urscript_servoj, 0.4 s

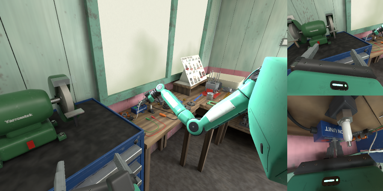R joints 35 -5 33 84 22 -82 -57, 761 -339 57, 71 37 -60, -47 88 -1, 10. L joints 12 7 38 133 69 -84 128, 513 348 281, 86 -51 -7, -50 -79 -34, 110. Torso joints 603. Base. Camera 320 482 539, 41 -82 -40, -89 -45 1
servoj([0.6195, -0.0848, 0.5682, 1.4574, 0.3872, -1.4266, -0.9871]) # right
rq_move(231) # right
servoj([0.2062, 0.1216, 0.6580, 2.3270, 1.2081, -1.4597, 2.2421]) # left
rq_move(0) # left
set_torso([0.603])
set_base([0.000, 0.000, 0.0000])

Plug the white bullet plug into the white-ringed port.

servoj([0.6230, -0.0828, 0.5575, 1.4746, 0.3687, -1.4510, -0.9671]) # right
rq_move(255) # right
servoj([0.2046, 0.1225, 0.6631, 2.3332, 1.2133, -1.4619, 2.2448]) # left
set_base([0.000, 0.000, 0.0002])
